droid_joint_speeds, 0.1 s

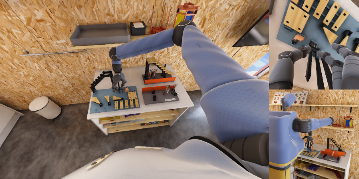R joints 91 15 -111 94 -67 -1 52, 746 40 117, 0 3 -100, -44 90 3, 43, tips 0 -22 176, 15 66 178, -15 20 178. Torso joints 792. Head -9 52. Camera 133 -15 841, 61 -9 -79, -15 -99 0

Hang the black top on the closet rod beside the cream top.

[-0.01, -0.01, 0.00, -0.01, 0.01, -0.01, 0.00, 0.72, 0.000, 0.000, 0.000, 0.000, 0.000, 0.000, 0.000, 0.000, 0.000, 0.000, 0.00, 0.00]
